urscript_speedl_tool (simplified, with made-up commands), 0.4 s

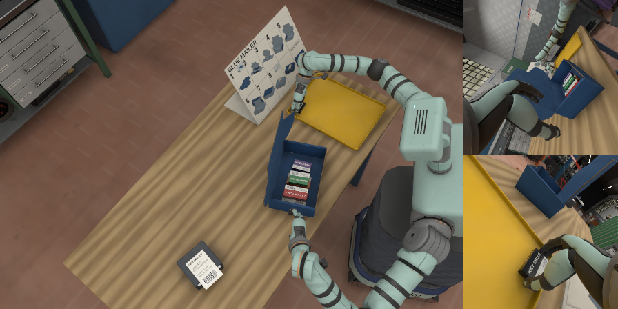R 151 1405 1002, 0 100 0, -50 0 -86, 49, tips 13 9 104, 18 71 105, 3 71 105. L 73 1240 414, -26 89 39, -14 36 -92, 60, tips 13 -3 105, 18 -76 105, 3 -76 105. Base. Camera 1423, -9 87 48, 99 10 0

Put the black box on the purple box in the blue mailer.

right: speedl(in_tool([0.014, 0.012, -0.096, 0.00, 0.00, 0.07]), a=5)
right: rq_move(144)
right: set_thumb([0.000, 0.000, 0.000])
right: set_index([0.000, 0.000, 0.000])
right: set_middle([0.000, 0.000, 0.000])
left: speedl(in_tool([0.000, 0.000, 0.000, 0.00, 0.00, 0.00]), a=5)
left: rq_move(64)
left: set_thumb([0.000, 0.000, 0.000])
left: set_index([0.000, 0.000, 0.000])
left: set_middle([0.000, 0.000, 0.000])
set_base([0.000, 0.000, 0.000])
